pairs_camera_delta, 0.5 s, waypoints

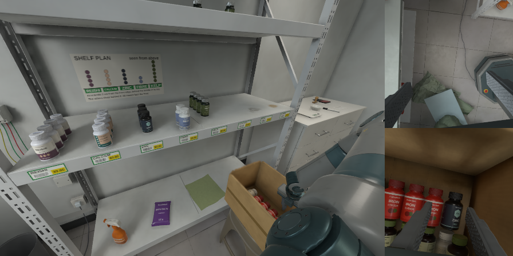R 517 446 737, 27 82 50, 48 34 -81, 59. L -711 49 -88, 0 89 46, 76 -30 57, 128. Base. Head -40 28. Camera 1107, 0 -89 -46

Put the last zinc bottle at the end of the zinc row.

R: position x=+22 y=+17 z=+0 rotation rx=-1.2 ry=+4.2 rz=+0.4 | L: position x=+0 y=+0 z=+0 rotation rx=+0.1 ry=+0.0 rz=+0.0 | base forward=+0 left=+0 turn_left=+0.0
